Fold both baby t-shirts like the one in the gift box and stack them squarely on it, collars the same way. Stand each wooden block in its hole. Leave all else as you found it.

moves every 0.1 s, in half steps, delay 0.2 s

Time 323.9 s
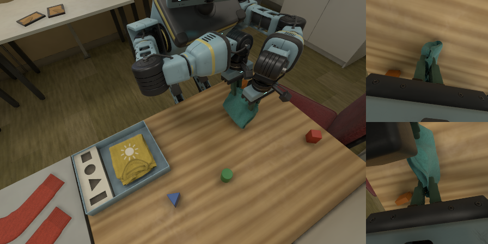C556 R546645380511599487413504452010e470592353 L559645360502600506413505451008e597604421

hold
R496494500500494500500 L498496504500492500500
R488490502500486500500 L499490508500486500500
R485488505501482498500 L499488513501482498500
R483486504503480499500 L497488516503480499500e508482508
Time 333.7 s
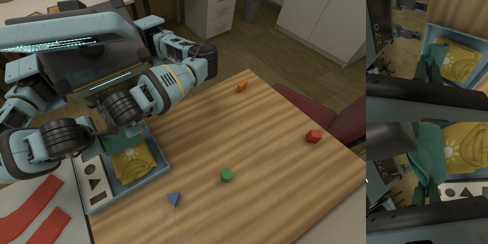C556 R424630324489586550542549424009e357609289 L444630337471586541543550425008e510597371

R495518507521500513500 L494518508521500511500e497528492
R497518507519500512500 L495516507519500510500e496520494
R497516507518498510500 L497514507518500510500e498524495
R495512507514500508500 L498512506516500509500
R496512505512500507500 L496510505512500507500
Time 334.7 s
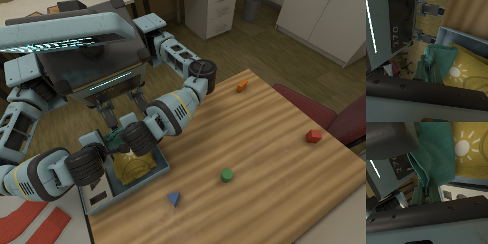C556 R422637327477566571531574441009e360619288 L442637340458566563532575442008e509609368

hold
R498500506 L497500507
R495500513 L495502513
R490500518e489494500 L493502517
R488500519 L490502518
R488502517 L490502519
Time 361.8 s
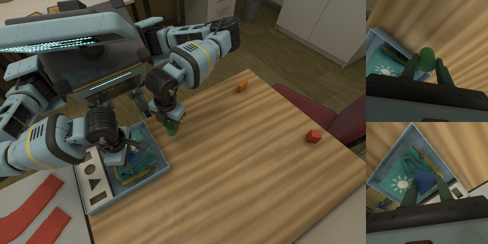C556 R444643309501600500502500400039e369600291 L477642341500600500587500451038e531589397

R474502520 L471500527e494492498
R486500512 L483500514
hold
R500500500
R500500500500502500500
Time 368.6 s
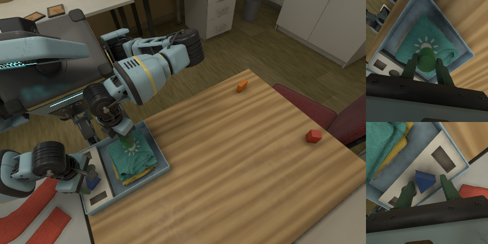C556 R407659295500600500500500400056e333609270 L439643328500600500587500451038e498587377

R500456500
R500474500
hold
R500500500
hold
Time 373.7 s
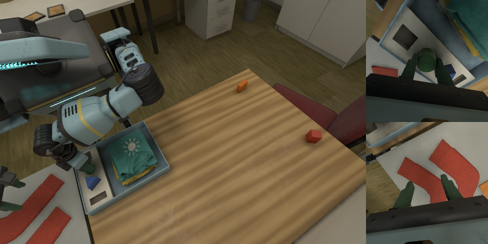C556 R367639279499600500536500407059e294606275 L399661309500600500587500451038e465593345

hold
hold
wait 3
L500490500
L500476500
L500460500
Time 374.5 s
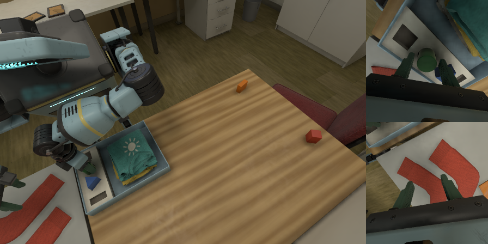C556 R367639279499600500536500407059e294606275 L399661309500600500587500451054e465593345

L500450500
L500446500
L500448500
L500468500
hold
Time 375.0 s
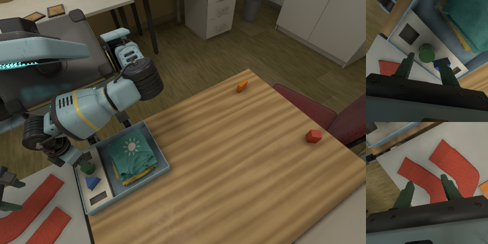C556 R367639279499600500536500407059e294606275 L399650309500600499587499451054e466588347

hold
hold
R508500508500498500500 L525498498500498500500e517494512
R514500517 L553494494499496502500e540496524
R522500525500496500500 L572492489497494503500e552500531
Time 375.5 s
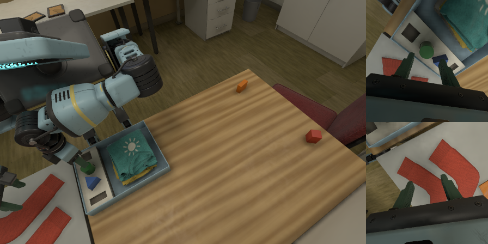C556 R368639280499600500536500407059e294606275 L401646309500600500587499451054e467586348

R527502529500494500500 L582492487497494501503e553502533
R530502532500494500500 L587490485497494501500
R532502533501494498497 L590490482495494502500
R537502535501494498500 L592494478495494502500
R538502538500494500500 L591494476495494502500
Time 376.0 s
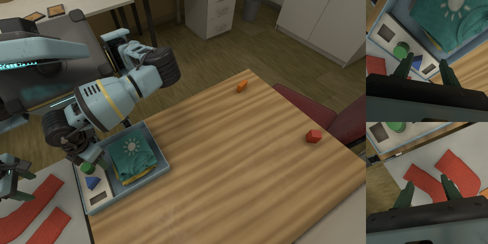C556 R374639287499600500540500408058e300605273 L420644306498600497590500456057e479587356

R540502539500494500500 L585496473497494503500e533508529
R542502540501492498500 L579496468495492502500
R542502540501492498500 L572498463496492500500
R542504540500492500497e555488497 L568502462496494500503
R546504539500492500497e558484501 L570502458493494501500
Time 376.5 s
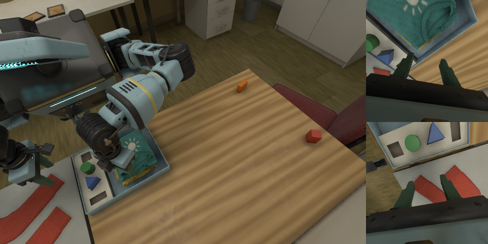C556 R385639297500600500546500411056e313603271 L443642298496600492592500461057e490590365

R548504540500492500500e561492500 L572502454492492503500
R553506544500492500500e570496504 L571504452493492501500
R557506546501492498500e573496507 L568504448493492501500
R559506549501490498500e575494512 L568504446493494501500
R561506550500490500500e578494516 L566506448491494501500
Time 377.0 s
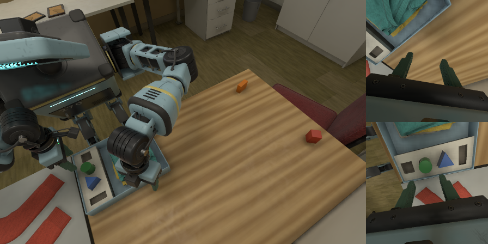C556 R398641309500600500553500415053e330601271 L463643286495599486595500467060e492594366

R563508551500490500500e580496521 L563506449491492501500
R563508551500490500497e577498524 L559506449493492501500
R561508550501490498500e573498527 L552506450493494501500
R560508547501490498500e568498529 L546502454491494501500
R557508544500490500500e563500531 L540504458493494501500
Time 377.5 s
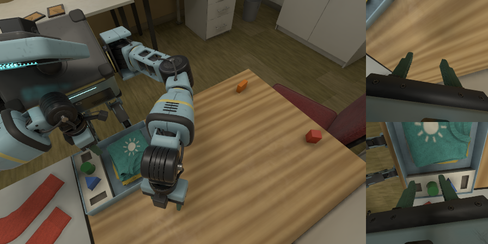C556 R415643322499600500561500420050e352599276 L480645272494598480596501474060e489599360

R554506542500490500500e558500531 L531504463496496500500
R547506537501492498500e548500529 L516504478496498498500
R539504530501494498500
R523504518
R508502506
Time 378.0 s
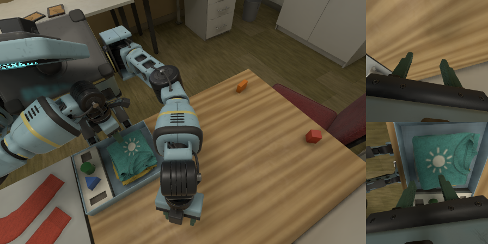C556 R429645334500600500567500426050e368599285 L488646263494597475597500477060e481602353

hold
hold
hold
B500501500
L501500498 B500503500
B500506500
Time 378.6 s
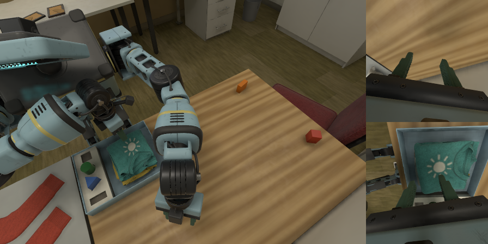C556 R431645335500600500568500426050e371599287 L488646263495597475597500477060e482602353

B500508500
B500510500
B500512500
B500515500
B500517500
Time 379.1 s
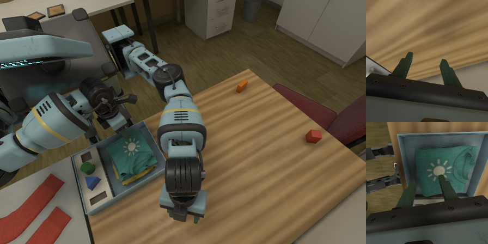C556 R434645337500600500568500426050e374599289 L491646265495597475597500477060e484602354

B500519500
B500520500
B500522500
B500524500
B500527500
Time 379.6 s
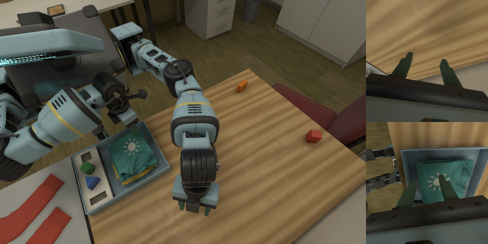C556 R442645342500600500568500426050e382599294 L499646269495597475597500477060e492602359

B500528500
B500530500
B500531500
B501532499
B501533500
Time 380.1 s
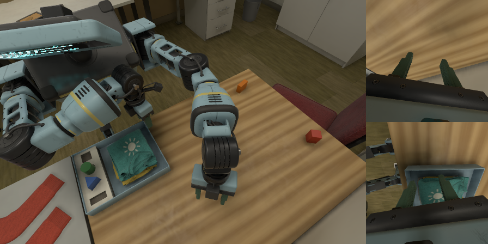C556 R455645349500600500568500426050e395599301 L512646277495597475597500477060e505602367

L500500500 B500535500
B500536500
B500537500
B500538500
B500539500
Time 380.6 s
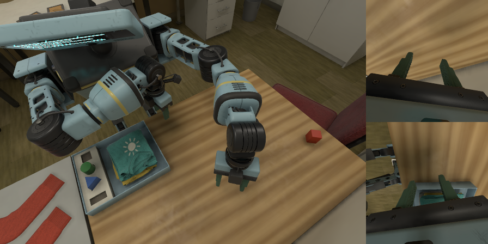C556 R471645359500600500568500426050e411599311 L528646286495597475597500477060e521602376

B500539500
B500539500
B500540499
B500541499
B500540500
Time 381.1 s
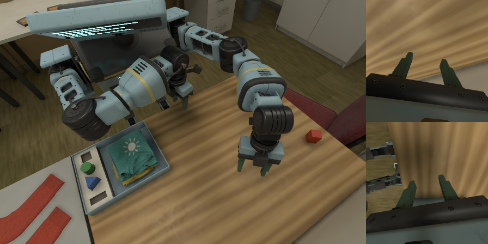C556 R489645370500600500568500426050e429599321 L546646297495597475597500477060e539602387

B500540500
B500540500
B500539500
B501539500
B501539500
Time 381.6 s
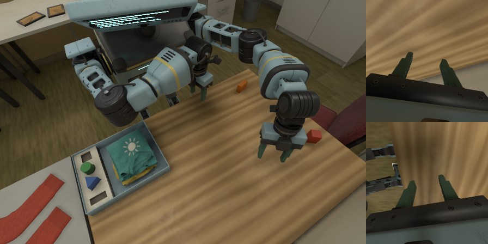C556 R508645381500600500567500426050e448599333 L565646308494597475597500477060e558602398

B500538500
B500537500
B500536500
B500535500
B500534500
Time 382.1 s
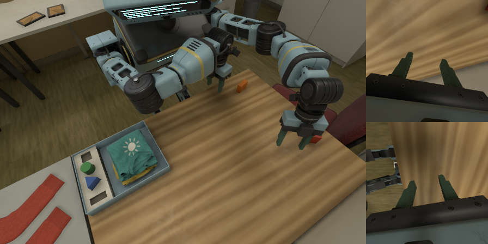C556 R526645391500600500567500426050e466599343 L583646319494597475597500477060e576602409

B500532500
B500530500
B500529499
B500528499
B500527500
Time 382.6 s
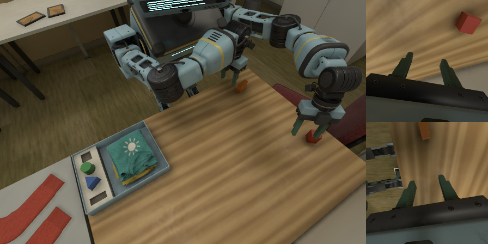C556 R542645401500600500568500426050e482599353 L599646328494597475597500477060e592602418

B500525501
B500523500
B500520500
B500518500
B500516500
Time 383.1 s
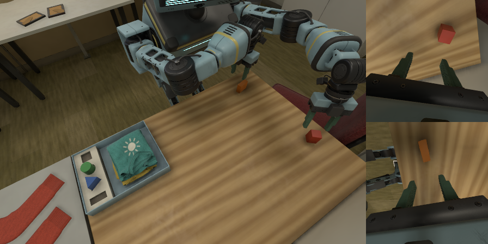C556 R554645408500600500567500426050e494599360 L611646335494597475597500477060e604602425

B500515500
B500512500
B500510500
B500508500
B500506500
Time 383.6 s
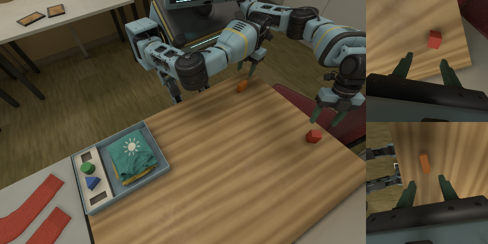C556 R562645412500600500567500426050e501599364 L618646340494597475597500477060e612602430

hold
hold
hold
R499516502500500500497 L502516496
R500534504 L505532493
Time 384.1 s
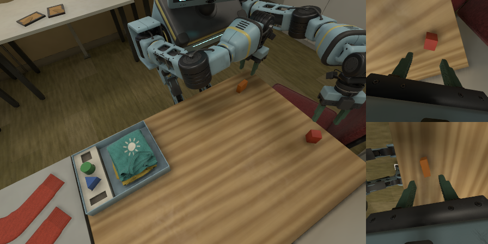C556 R564645414500600500567500426050e503599366 L621646341494597475597500477060e614602431

R498546506 L508542492
R498548506500498500500 L508542492
R498546504 L505542493
R498542504 L502538494
R499536502 L501532498
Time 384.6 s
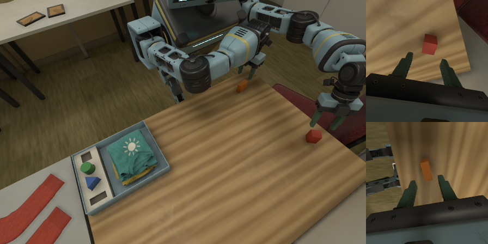C556 R563654414500600500568500427047e504604365 L622654340494597475597500477060e613606429

R500528500 L500528500
R500526500 L500526500
R500524500 L500524500
R500522500e500502500 L500522500
R500518500e500502500 L500520500
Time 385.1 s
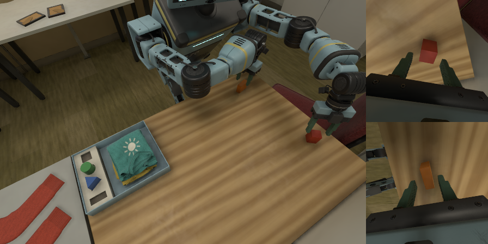C556 R563663415500600500568500427047e504610364 L622663339494597475597500477060e613611429

R500514500 L500514500
R500510500 L500510500
R500506500
hold
L500500500
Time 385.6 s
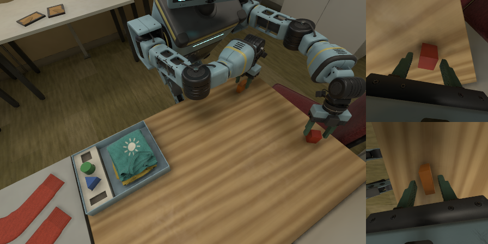C556 R563668415500600500568500427047e504611364 L622667339494597475597500477060e613614429

hold
R500500500500500500485 L500502500500500500486
R501500498 L502500501
R501500498500500500481 L504500500500500500477
hold
hold
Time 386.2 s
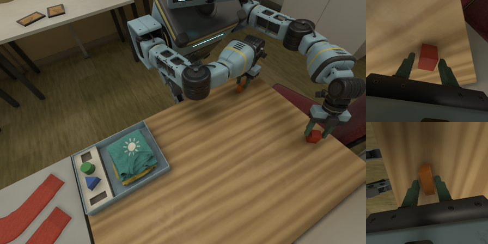C556 R563668415500600500568500427032e504612364 L622668339494597475597500477046e613614429

hold
R500500500500500500491 L498500499500500500491
hold
L500500500
hold
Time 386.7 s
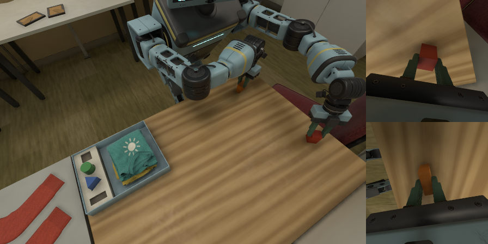C556 R563668415500600500568500427021e504612364 L622668339494597475597500477035e613614429

R500500500500500500490 L500500500500500500490
R500500500500500500490
R500500500500500500490
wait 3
R500484500 L499486502
R499468497 L498472504500502500500
R497460497 L498460506500504500500
R497456497 L497458507e507472505
R497456497500498500500 L496460509499504502500
R494460493 L493462512499506502500
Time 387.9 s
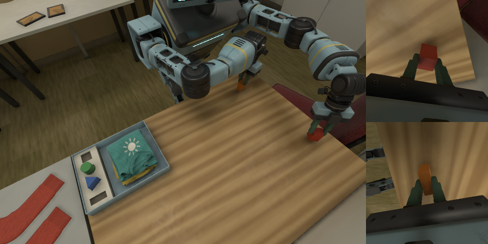C556 R563662414500600500568500427021e504609364 L622663339494597475597499476035e614611429

R489466485500500500500 L488466519500508500500
R478472475500502500500 L481470529500510500500
R464474461500504500500 L470474544502512501500
R455474448500506500500e442484469 L461474557502514501500e545474554
R447474436500508500500e426484464 L453474569500518500500
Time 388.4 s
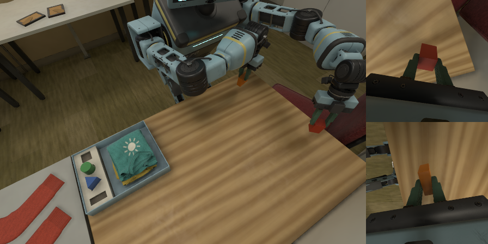C556 R560652411500600500568500427021e500604362 L619653344492596475595500470035e619605435

R443476430499508502500 L447476578502520501500
R445480429499508502500 L444480581501520503500
R452482429500508500500 L441482583501522503500
R462488436500508500500 L441486582502522501500e525486548
R476490444499508502500 L442490575502520501500e520486541
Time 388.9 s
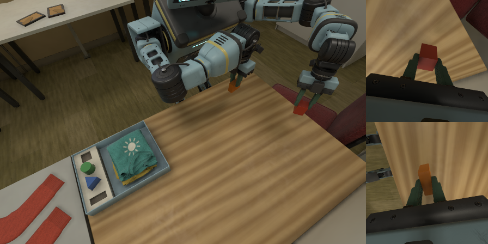C556 R546646394501600500563500422021e481602353 L606646363489597476589499455035e631600450

R491492449499506502500 L440494570501520503500e516490535
R502494449500506500500 L435494566501520503500e511496524
R509498447500508500500 L426496562502520501500e505496513
R512498446500508500500 L418498561502522501500e500492504
R514496447500506500500 L412496558500522500500e492488492
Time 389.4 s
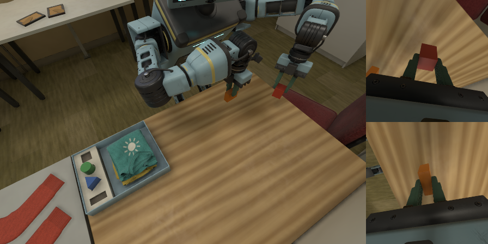C556 R541643378500600500558500418021e470602350 L590643383484596479579500438035e637597461

R517496451498506499500 L407496554500522500500e489486485
R516500457 L408498548502520501500e483486473
R516500463500504500500 L409496540501518503500e477484466
R509500478 L415498531499516502500
L423500524500512500500
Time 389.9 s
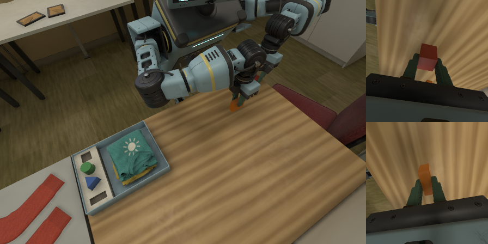C556 R545642365500600500553500415021e470603350 L566643398481597483565499424035e635594459

R500498500498500499500 L425498514500510500500
L425498507500510500500
L428500502500508500500e455482453
L427500497499508502500e449484452
L429500494499506502500e448488454
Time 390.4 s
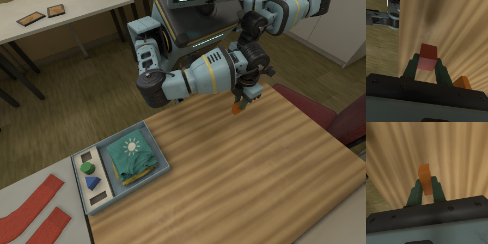C556 R546642362500600500552500414021e471603351 L542642404479597485555499416035e622589444

L434500492500506500500e449490457
L443498491e453494463
L455498489e462494473
L475500492
hold
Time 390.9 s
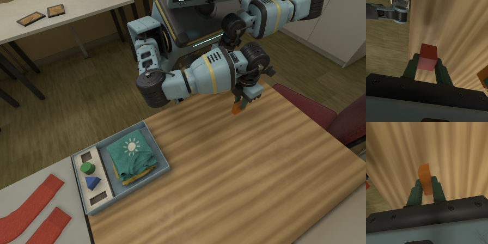C556 R546642362500600500552500414021e471603351 L526642403478597487551499414035e611587434

L500500500
hold
hold
B500499500
B500497500
B500495500
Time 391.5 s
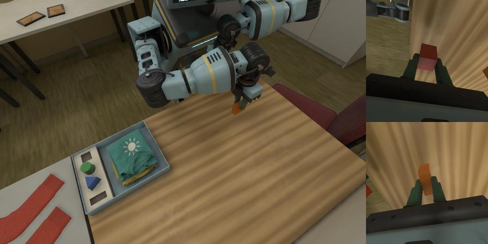C556 R546642362500600500552500414021e471603350 L523642402478597486551499414035e608586432

B500492500
R500500500 B500490500
B500488500
B500485500
B500483500
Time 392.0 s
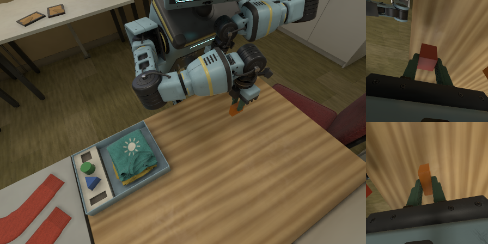C556 R543642360500600500552500414021e468603349 L519642400478597486551499414035e606586430

B500481500
B500480500
B500478500
B500475500
B500473500
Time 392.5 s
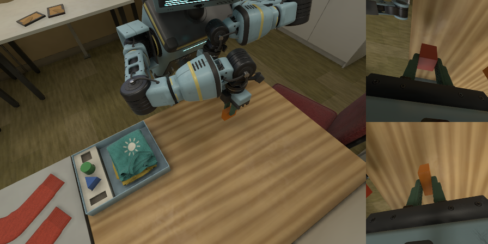C556 R535642355500600500552500414021e460603344 L511642394478597486551499414035e597586426

B500472500
B500471500
B500469500
B500467500
B500466500
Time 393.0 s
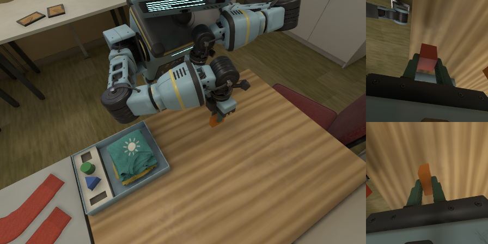C556 R522642347500600500552500414021e448603337 L498642387478597486551499414035e585586418

B500465500
B500464500
B500463500
B500462500
B500462500
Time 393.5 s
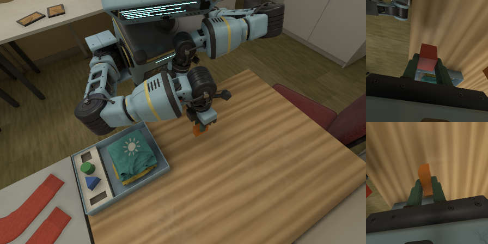C556 R505642337500600500552500414021e431603327 L481642377478597486551499414035e569586409

B500461500
B500460500
B500460500
B500460500
B500460500
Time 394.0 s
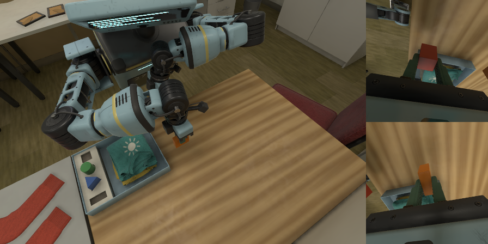C556 R484642325500600500552500414021e409603314 L461642365478597486551499414035e546586395

B500460500
B500461500
B500461500
B500461500
B500461500
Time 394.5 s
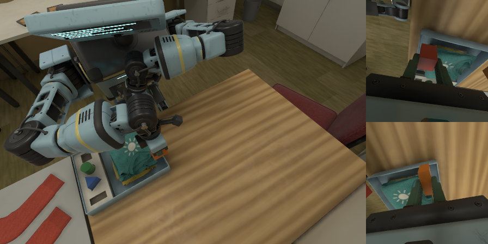C556 R466642314500600500552500414021e390603303 L442642354478597486551499414035e528586384

B500462500
B500463500
B500464500
B500465500
B500467500
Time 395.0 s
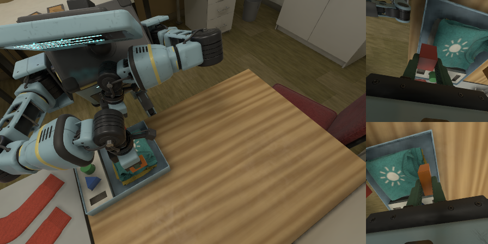C556 R450642304500600500552500414021e376603294 L426642344478597486551499414035e513586376

B500468500
B500469500
B500471500
B500473500
B500474500
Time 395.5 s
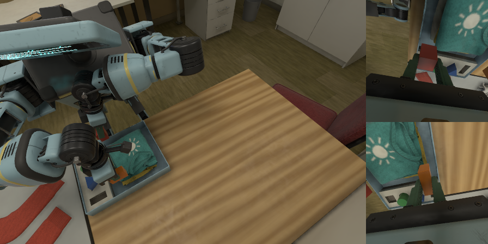C556 R434642295500600500552500414021e360603285 L411642335478597486551499414035e498586366

B500476500
B500478500
B500480500
B500482500
B500484500
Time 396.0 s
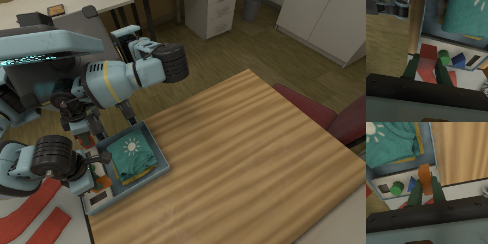C556 R423642288500600500552500414021e349603278 L399642328478597486551499414035e486586359

B500486500
B500488500
B500490500
B500492500
B500495500
